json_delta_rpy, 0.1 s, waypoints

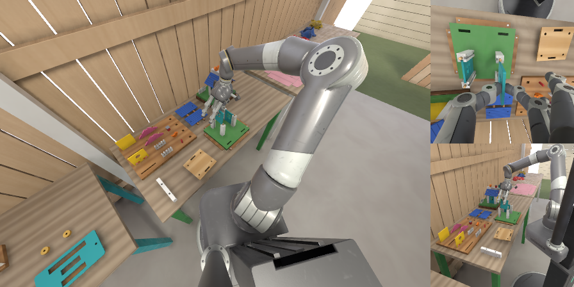R 600 0 218, -1 14 -99, -56 82 12, 0, tips 0 -11 174, 30 96 176, 0 11 177, -30 96 176. Base. Camera 8 143 813, 53 -11 -84, -20 -98 0

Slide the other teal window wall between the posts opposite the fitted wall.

{"arm": {"position": {"x": 0.7, "y": 0.4, "z": -3.5}, "rotation": {"roll": -0.8, "pitch": 1.2, "yaw": 0.0}, "grip": 0.01, "thumb": {"thumb_x": 0.0, "thumb_y": 24.6, "thumb_z": -14.0}, "index": {"index_x": 0.0, "index_y": -0.1, "index_z": 0.1}, "middle": {"middle_x": 0.0, "middle_y": -39.2, "middle_z": -24.7}, "ring": {"ring_x": 0.0, "ring_y": -0.4, "ring_z": 0.2}}}
